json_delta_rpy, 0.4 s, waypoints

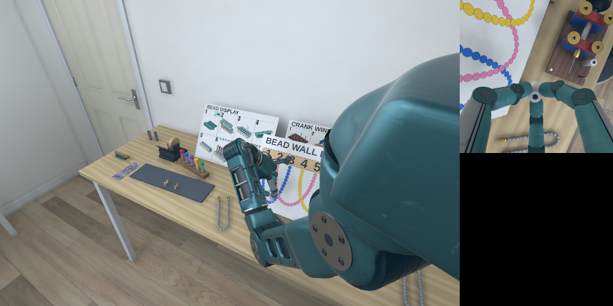R 439 -255 160, -25 -23 -94, -25 95 -17, 12, tips 0 -15 152, 11 6 152, -13 7 152. Base. Camera 39 221 738, 67 -50 -56, -61 -79 -3

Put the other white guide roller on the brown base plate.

{"arm": {"position": {"x": -86.7, "y": 77.3, "z": -54.5}, "rotation": {"roll": 5.5, "pitch": -6.1, "yaw": 9.3}, "grip": 0.00, "thumb": {"thumb_x": 0.0, "thumb_y": 4.9, "thumb_z": -2.0}, "index": {"index_x": -6.0, "index_y": -5.0, "index_z": -3.8}, "middle": {"middle_x": 6.0, "middle_y": -5.0, "middle_z": -4.0}}, "base": {"forward": -0.2, "left": 0.0, "turn_left": 0.0}}
